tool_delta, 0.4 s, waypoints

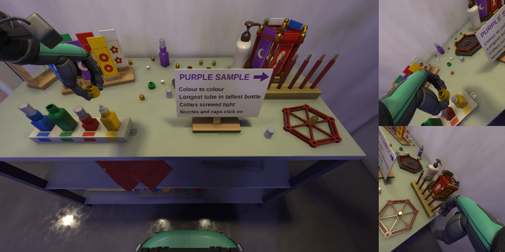R 525 169 368, 0 100 -1, -49 1 87, 38, tips 15 20 124, 23 73 125, 6 73 125, -10 40 66, -21 39 60. L -240 241 299, 0 100 1, -18 1 -98, 21, tips 15 -29 124, 24 -65 125, 7 -66 125, -10 -43 56, -22 -42 51. Base. Head 0 40. Camera 1219, 0 79 61, 100 0 0

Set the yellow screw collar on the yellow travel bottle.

R500500500500499500501t500500500i500500500m500500500r500500500l500500499 L502501522500501500485t502477492i498512496m499511495r500500500l501501501 B500500500
